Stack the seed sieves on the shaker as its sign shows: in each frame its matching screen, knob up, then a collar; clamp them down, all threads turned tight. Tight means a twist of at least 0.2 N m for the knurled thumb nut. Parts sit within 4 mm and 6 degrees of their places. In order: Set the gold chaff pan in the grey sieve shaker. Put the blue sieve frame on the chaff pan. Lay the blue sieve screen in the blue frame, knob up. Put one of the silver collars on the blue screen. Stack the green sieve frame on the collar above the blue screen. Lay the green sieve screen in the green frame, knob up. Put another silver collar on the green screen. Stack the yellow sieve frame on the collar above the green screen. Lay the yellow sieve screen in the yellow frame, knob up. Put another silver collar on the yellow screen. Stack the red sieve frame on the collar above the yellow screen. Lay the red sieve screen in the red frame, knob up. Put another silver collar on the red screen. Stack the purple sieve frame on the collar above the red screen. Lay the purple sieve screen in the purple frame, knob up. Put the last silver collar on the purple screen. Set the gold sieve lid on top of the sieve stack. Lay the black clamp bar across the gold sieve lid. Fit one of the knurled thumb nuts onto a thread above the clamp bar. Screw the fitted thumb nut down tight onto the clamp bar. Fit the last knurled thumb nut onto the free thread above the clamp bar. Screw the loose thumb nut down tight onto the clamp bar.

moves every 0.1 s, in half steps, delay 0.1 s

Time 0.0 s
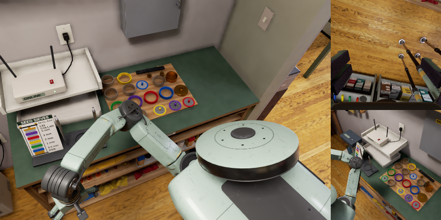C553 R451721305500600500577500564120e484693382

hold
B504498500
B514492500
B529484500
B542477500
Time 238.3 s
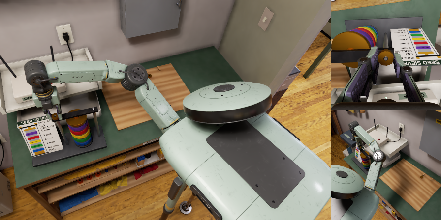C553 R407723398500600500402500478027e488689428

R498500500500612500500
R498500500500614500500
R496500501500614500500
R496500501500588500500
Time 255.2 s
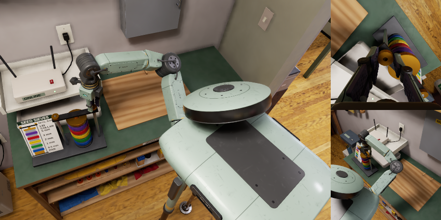C553 R444722412493600502468500405027e524690451

R500504500
hold
hold
R500502500500500500511
hold
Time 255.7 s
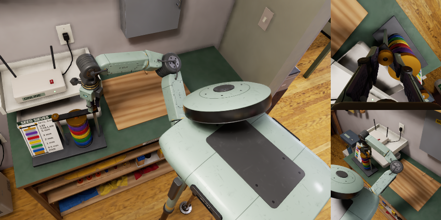C553 R444722412493600502468500405027e524690451

hold
hold
hold
hold
R500500500499500496500
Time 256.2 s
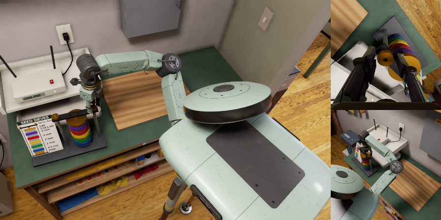C553 R444723412493600502468500405038e524690451

R500500500496500488500
R500500500496476486500
R500500500499436492500
R500500500500406498500
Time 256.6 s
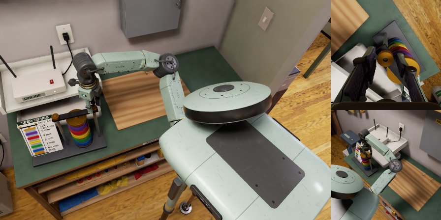C553 R444723412500600500479500402038e521691451

R500500500500396500500
R500500500500394500500e486518504
R500500500502392500500e494510503
R500500500502394500500e500498500
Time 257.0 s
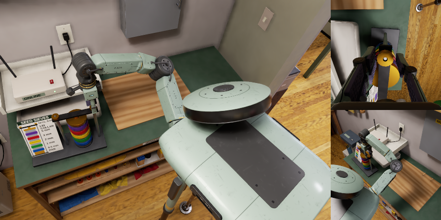C553 R444723412500600500549500413038e516698453

R500500500500392500500e500498500
R500500500500394500500e502498500
R500500500500394500500e500504500
R500500500500392500500e498504500
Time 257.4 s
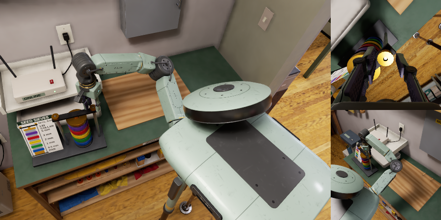C553 R444723412500600500598500479038e516698453

R500500500500392500500e504496499
R500500500500392500500e498502500
R500500500500394500500e500500500
R500500500500392500500e498502500
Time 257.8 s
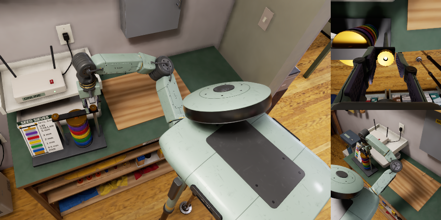C553 R444723412500600500585500553038e516698453

R500500500500394500500e504494499
R500500500500394500500e496504501
R500500502500392500500e500500500
R500500500500392500500
